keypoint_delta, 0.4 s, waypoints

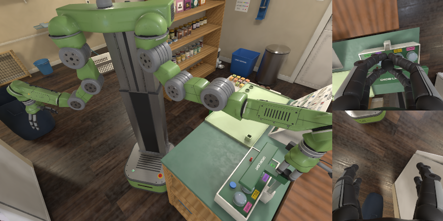R -856 708 720, 0 100 0, -32 0 -95, 126, tips 18 -74 147, 18 74 147, -18 74 147, -18 -74 147. L 394 588 259, 1 100 0, -84 0 -54, 0, tips 19 8 146, 18 -9 146, -18 -8 146, -18 8 146. Base. Camera 853, -5 69 72, 100 8 0

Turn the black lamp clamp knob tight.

R500500500m500500500r500500500 L500500500478501486521501514t500513500i500488500m500487501r500513500 B500500500
